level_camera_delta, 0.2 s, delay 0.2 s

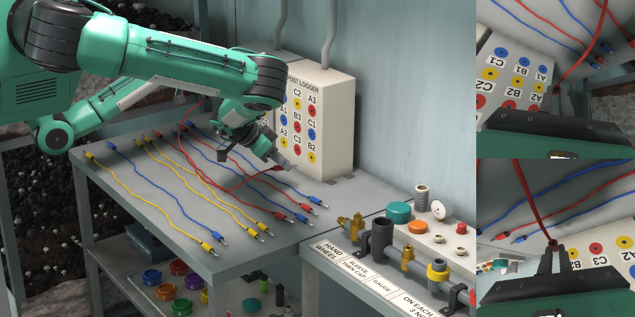R 94 868 1832, 68 71 17, -25 0 97, 14. L -106 778 2123, 38 71 60, -84 0 54, 13. Base. Camera 1800, -1 42 91, 100 3 0

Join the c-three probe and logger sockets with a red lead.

R479499545501478501487 L543466428499532499487 B500500500
